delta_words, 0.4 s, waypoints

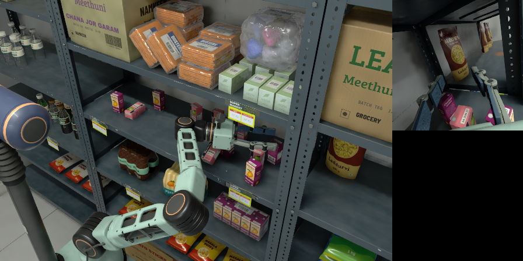R 231 736 949, 99 7 -11, -11 2 -99, 66. Base. Camera 2021, -1 59 80, 100 1 0

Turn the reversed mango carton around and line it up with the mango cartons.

R right 30 down 6 away 35 tipaway 3 cw 24 tipleft 9 B500500500
